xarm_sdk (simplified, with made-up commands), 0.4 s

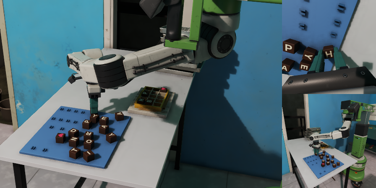R 790 -60 40, 0 0 -100, 44 -90 0, 30. Base. Camera 289 1256 811, 20 -87 -45, -97 -24 4
arm.set_servo_cartesian([790.3, -59.6, 40.2, -180.0, -0.1, 26.2])
arm.set_gripper_position(267)
base.move(0.0, 0.0, 0.0)

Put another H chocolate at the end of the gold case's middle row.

arm.set_servo_cartesian([788.9, -61.2, 63.0, -180.0, -0.2, 26.2])
arm.set_gripper_position(246)
